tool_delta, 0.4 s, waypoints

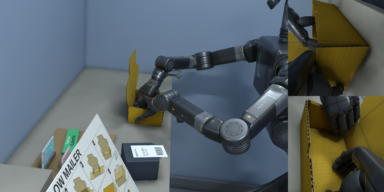R 82 664 1526, 2 100 1, -67 2 -74, 46, tips 15 16 125, 22 76 125, 4 78 125, -12 78 121, -27 80 109. L 27 652 1388, -68 72 12, -11 6 -99, 5, tips 16 -35 124, 21 -55 124, 4 -56 125, -13 -57 122, -28 -57 109. Base. Camera 1502, 3 37 93, 100 -8 0

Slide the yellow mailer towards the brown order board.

R454538506502499499502t500500500i499504500m500500500r500500500l500500500 L458506541500499499495t501485494i499504498m500503499r501504498l500502500 B500500500
